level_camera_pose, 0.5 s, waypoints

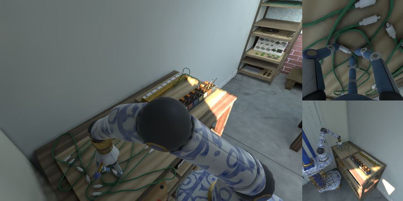R -192 666 365, -2 100 2, -76 -3 65, 35, tips 0 -46 145, 13 7 147, -13 7 147. Base. Camera 1537, -2 63 78, 100 3 0
R452666341498600502424497565035t500500500i500500500m500500500 B500500500

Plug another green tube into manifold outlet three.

R452667341497600502424497565036t500499501
